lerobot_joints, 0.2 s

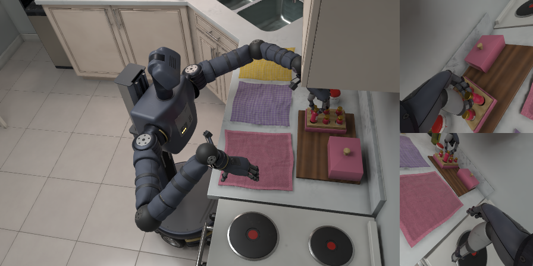R joints 95 60 -56 113 -85 89 -160, 469 -221 1082, 0 0 -100, 82 58 0, 96, tips 15 -12 123, 21 106 124, 4 106 125, -13 107 122, -28 104 102. L joints 102 45 -80 83 79 -76 29, 648 243 1036, 0 0 -100, -98 17 0, 12, tips 15 -32 124, 23 -60 125, 6 -58 125, -10 -43 56, -22 -42 51. Torso joints 573. Base. Camera 752 -866 2196, -35 54 -77, 90 42 -11
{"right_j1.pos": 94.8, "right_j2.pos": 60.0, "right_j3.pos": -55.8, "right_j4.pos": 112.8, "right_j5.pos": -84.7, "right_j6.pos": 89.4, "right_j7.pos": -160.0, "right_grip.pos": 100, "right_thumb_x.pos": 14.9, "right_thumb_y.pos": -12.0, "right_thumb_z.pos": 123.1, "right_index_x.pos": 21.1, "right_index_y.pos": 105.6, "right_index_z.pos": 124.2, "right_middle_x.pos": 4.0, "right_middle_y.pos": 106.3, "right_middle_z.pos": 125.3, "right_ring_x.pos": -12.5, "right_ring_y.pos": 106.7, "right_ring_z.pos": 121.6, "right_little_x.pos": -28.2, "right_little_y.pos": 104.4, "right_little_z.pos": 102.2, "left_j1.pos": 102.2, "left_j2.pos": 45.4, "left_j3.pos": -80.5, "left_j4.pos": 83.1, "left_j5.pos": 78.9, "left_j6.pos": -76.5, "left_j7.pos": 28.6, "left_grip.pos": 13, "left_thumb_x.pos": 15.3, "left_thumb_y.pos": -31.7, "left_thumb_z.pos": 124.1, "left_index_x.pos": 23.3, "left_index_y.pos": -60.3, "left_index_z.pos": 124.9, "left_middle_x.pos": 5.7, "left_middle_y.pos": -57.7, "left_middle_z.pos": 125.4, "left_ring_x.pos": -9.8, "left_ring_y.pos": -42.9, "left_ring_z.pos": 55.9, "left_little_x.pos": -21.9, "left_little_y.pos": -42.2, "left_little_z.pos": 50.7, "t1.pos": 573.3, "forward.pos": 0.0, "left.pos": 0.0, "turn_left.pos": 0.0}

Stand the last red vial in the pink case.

{"right_j1.pos": 94.8, "right_j2.pos": 60.0, "right_j3.pos": -55.8, "right_j4.pos": 112.8, "right_j5.pos": -84.7, "right_j6.pos": 89.4, "right_j7.pos": -160.0, "right_grip.pos": 100, "right_thumb_x.pos": 14.9, "right_thumb_y.pos": -12.0, "right_thumb_z.pos": 123.1, "right_index_x.pos": 21.1, "right_index_y.pos": 105.6, "right_index_z.pos": 124.2, "right_middle_x.pos": 3.9, "right_middle_y.pos": 106.3, "right_middle_z.pos": 125.3, "right_ring_x.pos": -12.6, "right_ring_y.pos": 106.7, "right_ring_z.pos": 121.6, "right_little_x.pos": -28.2, "right_little_y.pos": 104.3, "right_little_z.pos": 102.2, "left_j1.pos": 101.8, "left_j2.pos": 45.6, "left_j3.pos": -80.6, "left_j4.pos": 83.4, "left_j5.pos": 78.6, "left_j6.pos": -76.1, "left_j7.pos": 28.8, "left_grip.pos": 1, "left_thumb_x.pos": 15.9, "left_thumb_y.pos": -48.9, "left_thumb_z.pos": 118.7, "left_index_x.pos": 21.7, "left_index_y.pos": -50.7, "left_index_z.pos": 121.3, "left_middle_x.pos": 5.4, "left_middle_y.pos": -49.4, "left_middle_z.pos": 121.2, "left_ring_x.pos": -10.0, "left_ring_y.pos": -42.7, "left_ring_z.pos": 55.8, "left_little_x.pos": -21.3, "left_little_y.pos": -41.4, "left_little_z.pos": 51.1, "t1.pos": 573.3, "forward.pos": 0.0, "left.pos": 0.0, "turn_left.pos": 0.0}
